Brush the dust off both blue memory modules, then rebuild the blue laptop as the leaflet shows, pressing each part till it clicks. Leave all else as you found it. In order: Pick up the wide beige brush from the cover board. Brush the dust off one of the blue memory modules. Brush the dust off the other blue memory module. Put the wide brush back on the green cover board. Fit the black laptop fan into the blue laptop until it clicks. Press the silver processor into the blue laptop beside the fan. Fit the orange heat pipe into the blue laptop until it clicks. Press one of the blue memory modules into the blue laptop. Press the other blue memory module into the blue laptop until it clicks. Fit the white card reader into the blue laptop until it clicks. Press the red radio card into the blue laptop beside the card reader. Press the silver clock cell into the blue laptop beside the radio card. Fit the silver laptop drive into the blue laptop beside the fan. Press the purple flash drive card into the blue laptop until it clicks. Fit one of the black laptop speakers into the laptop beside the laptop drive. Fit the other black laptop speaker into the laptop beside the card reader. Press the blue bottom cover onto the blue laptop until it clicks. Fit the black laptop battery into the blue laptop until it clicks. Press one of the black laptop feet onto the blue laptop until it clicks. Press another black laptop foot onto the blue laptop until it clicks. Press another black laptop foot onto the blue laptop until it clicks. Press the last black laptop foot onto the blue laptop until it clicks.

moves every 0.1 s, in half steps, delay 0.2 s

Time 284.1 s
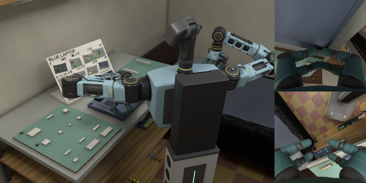C532 R608673583500600500412500453035t519475610i519525609m481525609r481475610e672646553 L479720539493593464598500482005t519510608i519488609m481494608r481505608e427654509

L500512497
hold
hold
hold
L499514496
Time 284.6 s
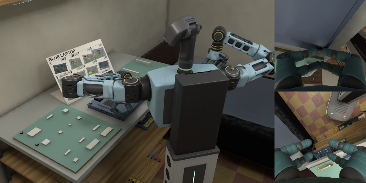C532 R608673583500600500412500453035t519475610i519525609m481525609r481475610e672646553 L479720539493593464598501482005t519510608i519488608m481494608r481505608e427654509

L499518496
hold
hold
hold
L498506494t500497499i500507498m500504497r500496497
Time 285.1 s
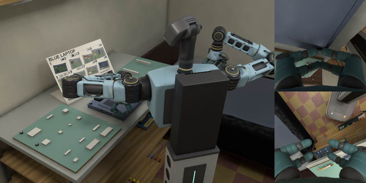C532 R608673583500600500412500453035t519475610i519525609m481525609r481475610e672646553 L479721539493593465598501482006t519510607i519487607m481494608r481505608e427654509

L495494494t500499500i500502500m500501499r500499499
L482478489494502499500t500501500i500499500m500499500r500501500
L462464483496506501500t500503500i500497500m500497500r500503500
L428460474497512500500t500504500i500495500m500495500r500505500
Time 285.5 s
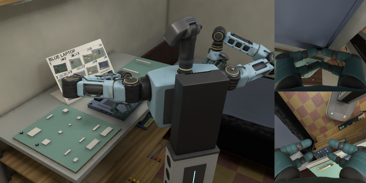C532 R608674584500600500412500453035t519475610i519525609m481525609r481475610e672646553 L479720539493593464598500482006t519511607i519488607m481493608r481506608e427654508

L393470465498522501500i500498500
L365484457498534501500t500502501i500500501m500493501r500507501
L348492452498546501500t500502501i500500502r500506501
L339496449498556501500
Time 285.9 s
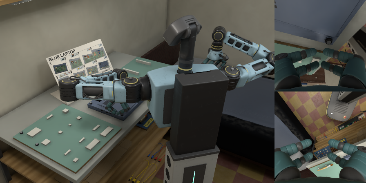C532 R608673583500600500412500453035t519475610i519525609m481525609r481475610e672646553 L469715536491593464597500476013t519514607i519484607m481489608r481510608e426653494

L336498446500562503500t500501501r500503500e541504359
L334498443500564503500t500501501e547504367
L334498440500566503500e556506375
L335498434500566503500
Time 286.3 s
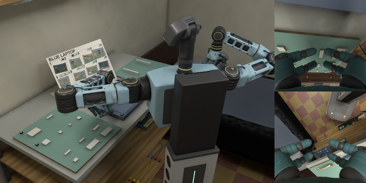C532 R608673583500600500412500453035t519475610i519525609m481525609r481475610e672646553 L441715528481593469585499447015t519516609i519484609m481484609r481516609e430653473

L337498430498566504500
L339498424498566504500
L342498417498566504500e564486419
L347496408500566503500e569488422
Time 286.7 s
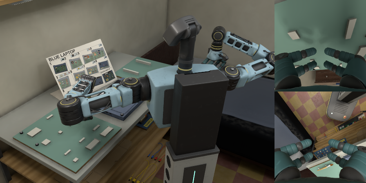C532 R608673583500600500412500453035t519475610i519525609m481525609r481475610e672646553 L420715520474593476566499425016t519516609i519484609m481484609r481516609e439652457

L355498402501566504500e566494432
L365498399501566504500e562492443
L380498401501564504500e553494455
L396498409501560504500e542498466
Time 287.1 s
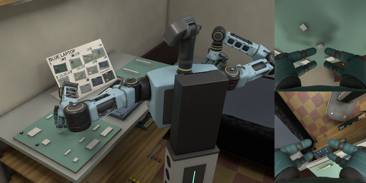C532 R608673583500600500412500453035t519475610i519525609m481525609r481475610e672646553 L397715508467593486537499407016t519516609i519484609m481484609r481516609e449651446

L408500419500552503500e530498477
L425504431500540503500e516504488
L439508446500528503500
L458512461
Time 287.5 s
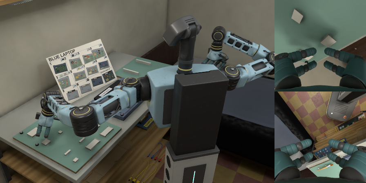C532 R608673583500600500412501453035t519475610i519525609m481525609r481475610e672646553 L380715494464593498505500400016t519516609i519484609m481484609r481516609e453650442

L475514477
L489512488
hold
L499502498
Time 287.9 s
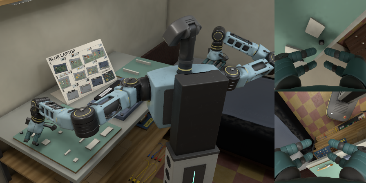C532 R608673583500600500412501453035t519475610i519525609m481525609r481475610e672646553 L375717489463593501498500400016t519516609i519484609m481484609r481516609e453651442

hold
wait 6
L501506502
L501512502
L501522502
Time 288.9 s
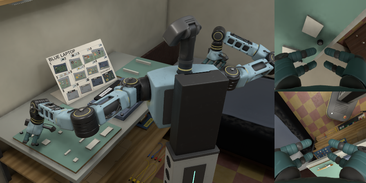C532 R608673583500600500412501453035t519475610i519525609m481525609r481475610e672646553 L374718489463593501498500400016t519516609i519484609m481484609r481516609e453651442

L500526500500502503500
L500526500
L500520500
L502514499500500500500
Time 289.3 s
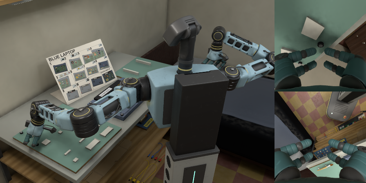C532 R608673583500600500412501453035t519475610i519525609m481525609r481475610e672646553 L374721489463593501498500400016t519516609i519484609m481484609r481516609e453652443

L502506499
hold
hold
Lt500495500i500505500m500505500r500495500
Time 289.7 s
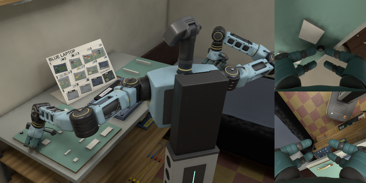C532 R608673583500600500412501453035t519475610i519525609m481525609r481475610e672646553 L374723489462593501498500400016t519516609i519484609m481484609r481516609e452652443

hold
Lt500495500m500505500r500495500
Lt500495500i500505500m500505500r500495500
Lt500499500i500501500m500505500r500495500
Li500499500m500505500r500495500
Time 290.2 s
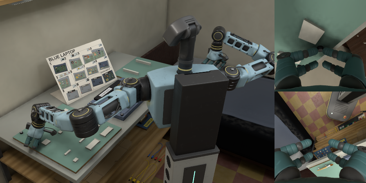C532 R608673583500600500412501453035t519475610i519525609m481525609r481475610e672646553 L374723489462593501498500400007t519511609i519488609m481489609r481512609e452652443

Lt500501499m500505500r500495500
Lt500498499i500503499m500501499r500499499
Lt500496498i500506497m500502497r500498497
Lm500502497
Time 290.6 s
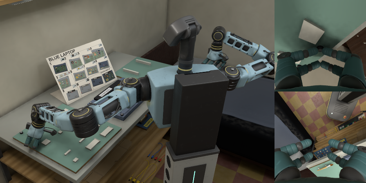C532 R608673583500600500412501453035t519475610i519525609m481525609r481475610e672646553 L374723489462593501498500400006t519511609i519489609m481493609r481507609e452652443

Lm500503497r500497497
Lt500496498m500503498
Lt500495497i500507496m500504498r500496498
Li500507495m500504497r500496497
hold
Lt500494496i500509494m500505496r500495496
hold
L500498500
L500488500
L502476503
L511460514
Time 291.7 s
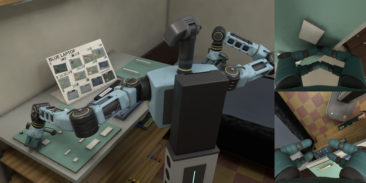C532 R608673583500600500412501453035t519475610i519525609m481525609r481475610e672646553 L374723489462593501498500400005t519510609i519489609m481494607r481506607e452652443

L524448535500502500500e503492498
L544450567500506500500e498496501
L561460597500508500500
L576476623500510500500
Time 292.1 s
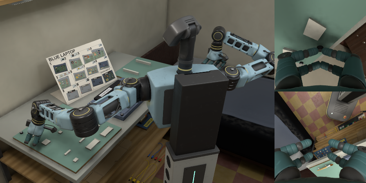C532 R608673583500600500412501453035t519475610i519525609m481525609r481475610e672646553 L376718492462593501498500400005t519510609i519489609m481494607r481506607e453651442

L586488640500514500500
L593496646500516500500
L595498649500518500500e441506557
L596500650502520499500e436510568
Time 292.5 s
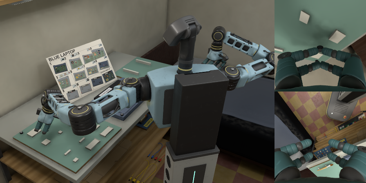C532 R608673583500600500412501453035t519475610i519525609m481525609r481475610e672646553 L386714510462592503492500400005t519510609i519489609m481494607r481506607e448650447

L596500650502520499500e432512582
L595500649502522499500e431508595
L595500649502522499500e432508609
L596498650502522499500
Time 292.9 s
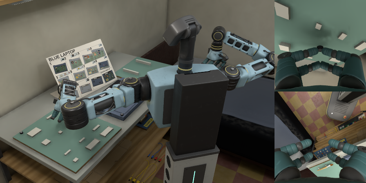C532 R608673583500600500412501453035t519475610i519525609m481525609r481475610e672646553 L401714533463593506482499402005t519510609i519489609m481494607r481506607e438651458

L596498650502522499500
L596498650502522499500
L595500649502522499500
L595500649502522499500
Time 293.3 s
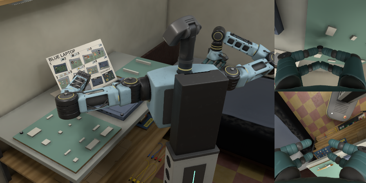C532 R608673583500600500412501453035t519475610i519525609m481525609r481475610e672646553 L415714556464593510472499404005t519510609i519489609m481494607r481506607e429652477

L595500649500522500500
L596500650500522500500
L596498650502522499500e518502662
L596498650503522500500
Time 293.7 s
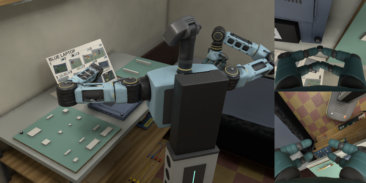C532 R608673583500600500412501453035t519475610i519525609m481525609r481475610e672646553 L429714578465593514461499408005t519510609i519489609m481494607r481506607e426653502

L596498650503522500500
L595498649503522500500
L595500649502522499500
L594500650502522499500
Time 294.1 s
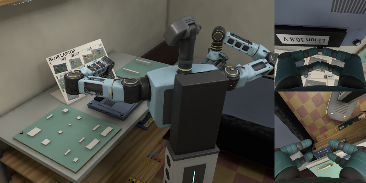C532 R608673583501600500412501453035t519475610i519525609m481525609r481475610e672646553 L443714601467593517451499413005t519510609i519489609m481494607r481506607e432654525

L592498648503520500500
L587498642503518500500
L582498631503518500500
L573502616503514500500e616504590
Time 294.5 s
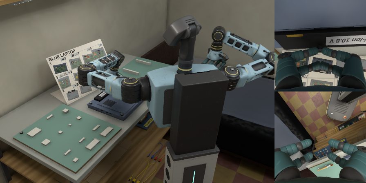C532 R608673584501600500412501453035t519475610i519525609m481525609r481475610e672646553 L459714627469593521441499419005t519510609i519489609m481494607r481506607e446655546

L563502600503512500500
L551506584503510500500
L539508568
L525514546
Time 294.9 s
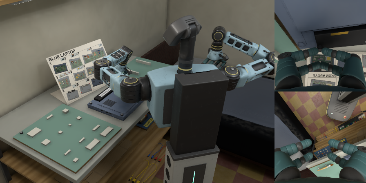C532 R608673584500600500412501453035t519475610i519525609m481525609r481475610e672646552 L470714644471593523436499423005t519510609i519489609m481494607r481506607e463656558

L513514528
L502512513
Li500510493
hold
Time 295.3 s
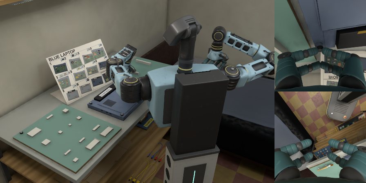C532 R608673584500600500412500453035t519475610i519525609m481525609r481475610e672646552 L474717650471593524435499424005t519510609i519489609m481494607r481506607e473657562

L498500497
hold
hold
hold
hold
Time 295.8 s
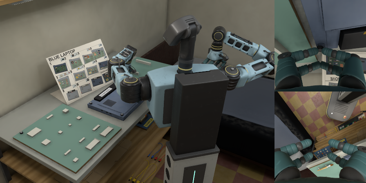C532 R608673584500600500412500453035t519475610i519525609m481525609r481475610e672646552 L474717650471593524435499424005t519510609i519489609m481494607r481506607e473658562

hold
L496498495
hold
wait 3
L496502495
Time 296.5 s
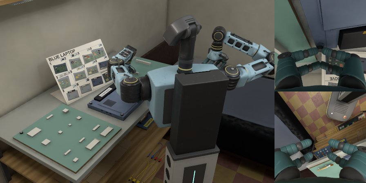C532 R608673584500600500412500453035t519475610i519525609m481525609r481475610e672646552 L473717650471593524435499424005t519510609i519489609m481494607r481506607e473658562

L495506494
L494510495
L495512496
L496514498
L498514497
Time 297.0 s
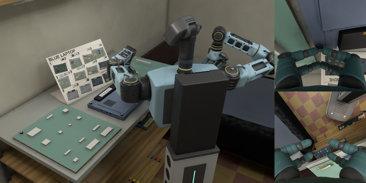C532 R608673584500600500412500453035t519475610i519525609m481525609r481475610e672646552 L473718650471593524435499424005t519510609i519489609m481494607r481506607e472658562

L498512494
Lt500495497i500510492
hold
hold
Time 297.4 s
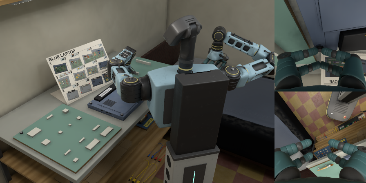C532 R608673583500600500412500453035t519475610i519525609m481525609r481475610e672646552 L473719650471593524435500424005t519510609i519488609m481494607r481506607e473659562

L498512497
L498514497
L498516497
hold
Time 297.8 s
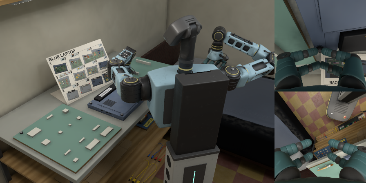C532 R608673583500600500412500453035t519475610i519525609m481525609r481475610e672646553 L473720650472593524435500424005t519510609i519488608m481494607r481506607e473659562

hold
hold
L496500495t500498499i500505497m500503498r500497498
L494488492t500500501i500500501m500500501r500500501
L480478477t500502500i500498500m500498500r500502500
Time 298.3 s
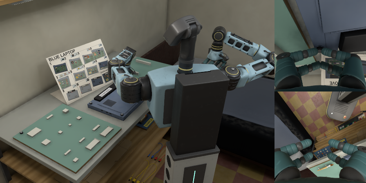C532 R608673583500600500412500453035t519475610i519525609m481525609r481475610e672646553 L473720650472593524435500424006t519510608i519488608m481494607r481506607e473659562

L462470456t500505500i500496500m500496500r500504500
L433470428t500506500i500495499m500492500r500508500
L407480397500500500500i500497498m500492500e363482418
L391490379498500497500i500501500m500494501r500506501e359482396
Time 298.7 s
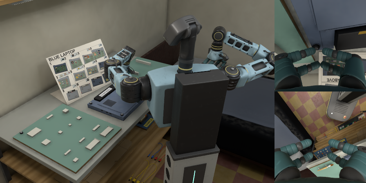C532 R608673584500600500412500453035t519475610i519525609m481525609r481475610e672646552 L469717646471593524435499424014t519514608i519483609m481491608r481510608e464657559

L381496367m500496501
L378498362496500495500
L377498357496500495500
L376498356495500494500
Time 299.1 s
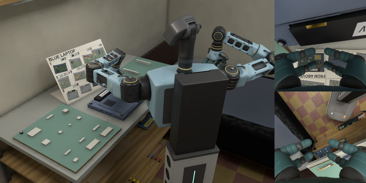C532 R608673584500600500412500453035t519475610i519525609m481525609r481475610e672645552 L452716628472593524434500424016t519516609i519483609m481484609r481516608e443655543

L374498357
L374500357494500495500
L374500357
L374500357494500495500
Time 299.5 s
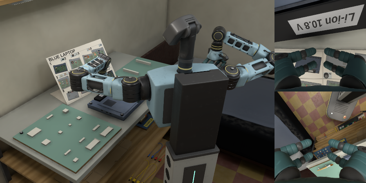C532 R608673583500600500412500453035t519475610i519525609m481525609r481475610e672645552 L433715607475594523434501425016t519516609i519484609m481484609r481516609e430655521

L374498357
L374498357495498496500
L375500359495498496500
L377500360495498496500e508492388
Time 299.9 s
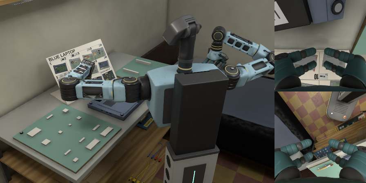C532 R608673583500600500412500453035t519475610i519525609m481525609r481475610e672645552 L414716586477595521434501425016t519516609i519484609m481484609r481516609e426653499

L377500360495500496500e514494399
L377498360495500496500e515496411
Re499504506 L377498360496500495500e519498423
L377498360496500495500e519498436
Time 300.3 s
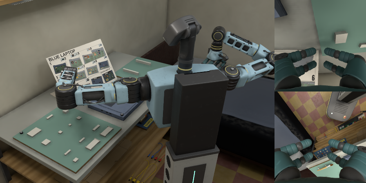C532 R608673583500600500412500453035t519475610i519525609m481525609r481475610e672646553 L395716566479596518434500425016t519516609i519484609m481484609r481516609e427652483

L377500360496500495500e517498450
L379500361495500496500e513500465
L381500362e507500480
L384498367496500498500e502502493
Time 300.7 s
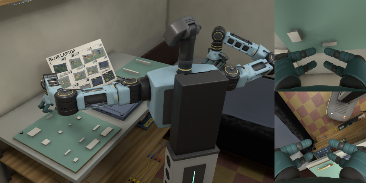C532 R608673583500600500412501453035t519475610i519525609m481525609r481475610e672646553 L374716542483597516434501425016t519516609i519484609m481484609r481516609e430651474

L390498375496500498500e497502510
L403498388e494504522
L414502402497500500500e491506532
L430504420
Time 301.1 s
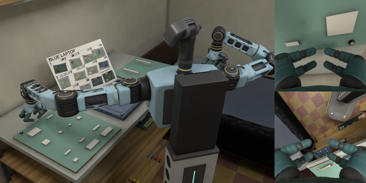C532 R607673583500600500412501453035t519475610i519525609m481525609r481475610e672646553 L359716526485598515434501425016t519516609i519484609m481484609r481516609e430652474

L443508435
L461512455
L475514471
L488510484498498501500
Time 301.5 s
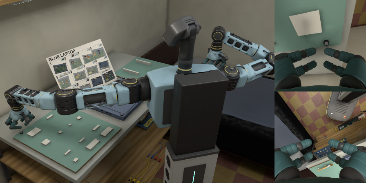C532 R607673583500600500412501453035t519475610i519525609m481525609r481475610e672646553 L349717515485598515434501425016t519516609i519484609m481484609r481516609e428653479

hold
hold
L502500499
hold
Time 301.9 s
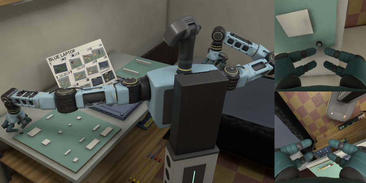C532 R607673583500600500412501453035t519475610i519525609m481525609r481475610e672646553 L348719513485598514434501424016t519516609i519484609m481484609r481516609e428653481

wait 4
L504498499
L506498501
hold
hold
hold
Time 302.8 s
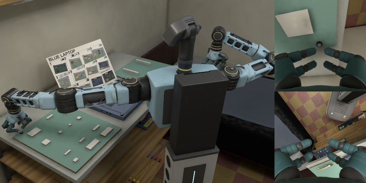C532 R607673583501600500412501453035t519475610i519525609m481525609r481475610e672646553 L348719513485598514435500424016t519516609i519484609m481484609r481516609e428653480

L504502499
L504510502
L504518502498502501500
L504524502
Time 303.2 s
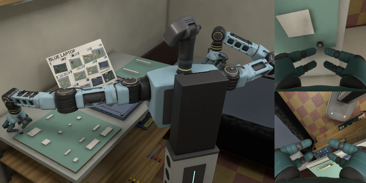C532 R607673583500600500412501453035t519475610i519525609m481525609r481475610e672646553 L348720513484598514435500424016t519516609i519484609m481484609r481516609e428653480

L503522500
L503516500500500500500
hold
L503504498
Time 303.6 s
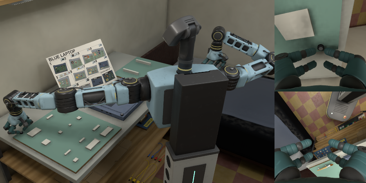C532 R607673583500600500412501453035t519475610i519525609m481525609r481475610e672646553 L348724514484598513434500425016t519516609i519484609m481484609r481516609e428653481

hold
hold
hold
Lt500495500i500505500m500505500r500496500
